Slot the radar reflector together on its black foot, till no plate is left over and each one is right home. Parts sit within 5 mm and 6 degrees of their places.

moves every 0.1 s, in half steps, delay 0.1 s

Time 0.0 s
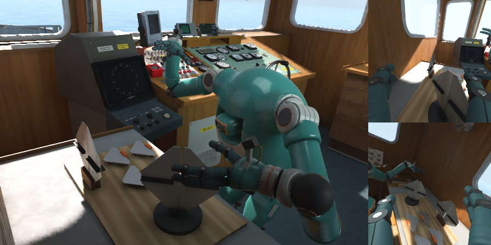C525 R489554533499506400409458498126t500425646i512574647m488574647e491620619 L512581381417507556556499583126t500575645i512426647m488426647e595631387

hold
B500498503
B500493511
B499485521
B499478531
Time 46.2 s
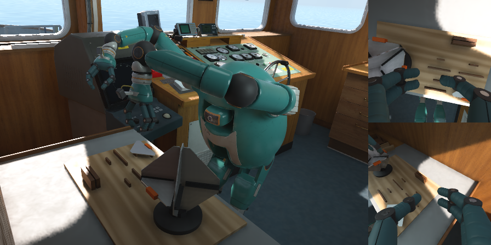C525 R416586517490563423401499512030t500476646i512523646m488523646e463549625 L467598446492598482434508574033t500526630i512475631m488475631e540557431

L505530571501554490500
L505532571501554490500
L505532571503556491500
L504534572504556490500
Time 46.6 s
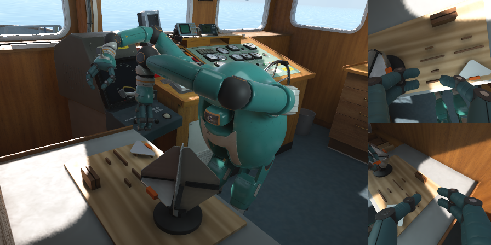C525 R416586517490563423401499513030t500476646i512523646m488523646e463549625 L468605462492599486470511595033t500526630i512475631m488475631e536560433

L502538571504556490500
L502540571505556491500
L504542572505554491500
L504546572504554493500
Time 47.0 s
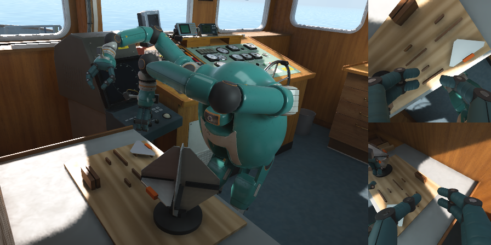C525 R416586517490563423401499513030t500476646i512523646m488523646e463549625 L469613477494600492512509599033t500526630i512475631m488475631e531565437

L501550575504556493500
L500554576507556493500
L500560579507554493500
L498566578505552494500
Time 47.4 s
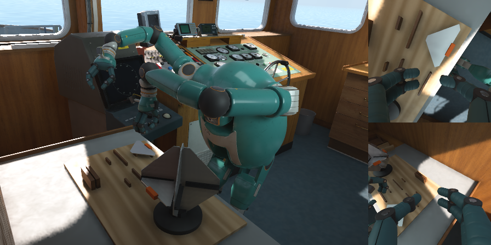C525 R416586517490563423401499513030t500476646i512523646m488523646e463549625 L469624494498600497552504586033t500526630i512475631m488475631e525572444

L498562567503546497500
L497554552501536499500
L497540535501524499500
L498530523501514499500
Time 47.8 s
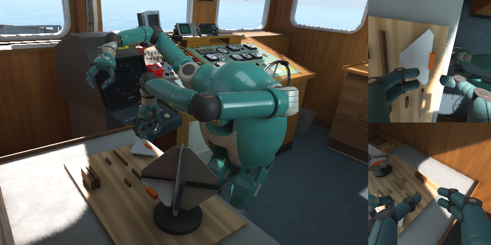C525 R416586517490563423401499513030t500476646i512523646m488523646e463549625 L468637508500600499577500564033t500526630i512475631m488475631e519581454

L499518510
L500506503501502501500
L500500500
L500500500500500500500
